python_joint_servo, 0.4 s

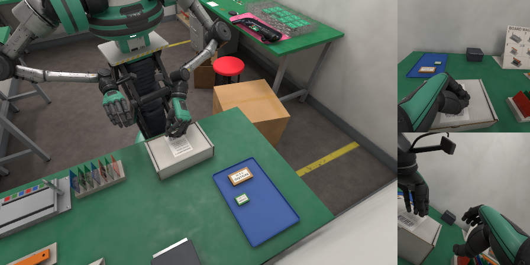R joints -10 66 -51 139 -61 -73 101, 350 -207 166, 70 -10 -71, 71 -7 71, 60, tips 14 10 125, 21 84 125, 4 84 125, -13 85 122, -28 87 109. L joints 39 28 -71 105 11 -47 98, 444 -101 118, 3 -66 -75, -100 -4 0, 0, tips 13 -41 124, 22 -49 125, 4 -51 125, -12 -59 122, -28 -53 109. Torso joints 353. Base. Camera 903 -268 692, -53 35 -77, 58 81 -3
right.servo_j([-0.174, 1.157, -0.896, 2.430, -1.069, -1.281, 1.771])
right.gripper.move(0.060)
right.move_thumb(0.014, 0.010, 0.125)
right.move_index(0.021, 0.084, 0.125)
right.move_middle(0.004, 0.084, 0.125)
right.move_ring(-0.013, 0.085, 0.122)
right.move_little(-0.028, 0.087, 0.109)
left.servo_j([0.687, 0.486, -1.247, 1.825, 0.194, -0.814, 1.715])
left.gripper.move(0.000)
left.move_thumb(0.013, -0.041, 0.124)
left.move_index(0.022, -0.049, 0.125)
left.move_middle(0.004, -0.051, 0.125)
left.move_ring(-0.012, -0.059, 0.122)
left.move_little(-0.028, -0.053, 0.109)
torso.move(0.353)
base.move(0.000, 0.000, 0.000)

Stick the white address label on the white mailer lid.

right.servo_j([-0.173, 1.155, -0.897, 2.430, -1.071, -1.283, 1.769])
right.move_thumb(0.015, 0.010, 0.125)
right.move_index(0.021, 0.085, 0.125)
right.move_middle(0.004, 0.085, 0.125)
right.move_ring(-0.013, 0.084, 0.122)
left.servo_j([0.614, 0.474, -1.251, 1.806, 0.079, -0.801, 1.775])
left.move_thumb(0.014, -0.044, 0.123)
left.move_index(0.022, -0.051, 0.125)
left.move_middle(0.004, -0.050, 0.124)
left.move_little(-0.027, -0.053, 0.109)
